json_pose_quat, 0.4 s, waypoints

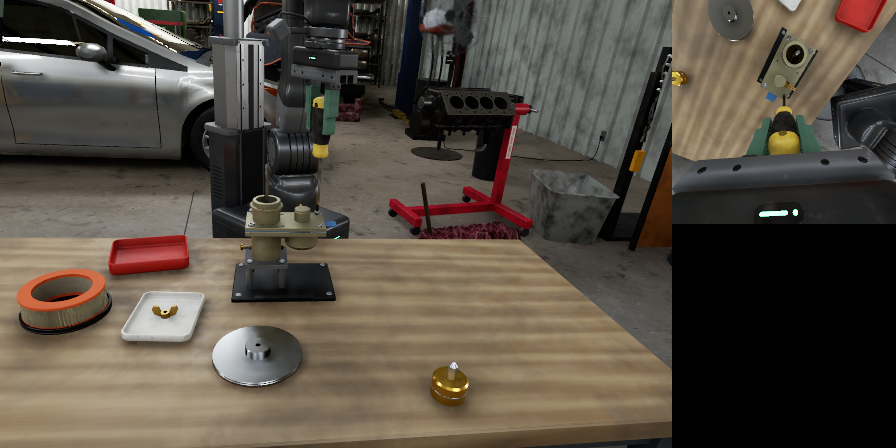R 357 -251 290, 1 -1 -100, -99 15 -1, 32. Base. Camera 862 -846 439, -56 73 -39, 77 63 7
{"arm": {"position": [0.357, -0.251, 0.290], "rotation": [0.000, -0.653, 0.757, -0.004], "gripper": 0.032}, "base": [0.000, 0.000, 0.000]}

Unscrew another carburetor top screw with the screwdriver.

{"arm": {"position": [0.358, -0.252, 0.288], "rotation": [-0.001, -0.925, 0.379, -0.001], "gripper": 0.022}}
